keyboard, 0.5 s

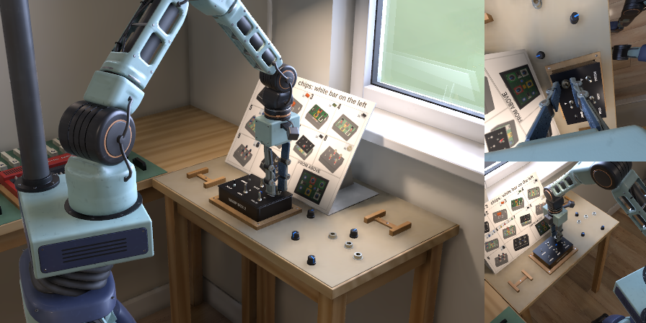R 83 773 1603, 0 100 1, -78 1 -63, 26. Base. Camera 1650, 0 41 91, 100 0 0

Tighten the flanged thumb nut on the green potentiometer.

> k1 q64
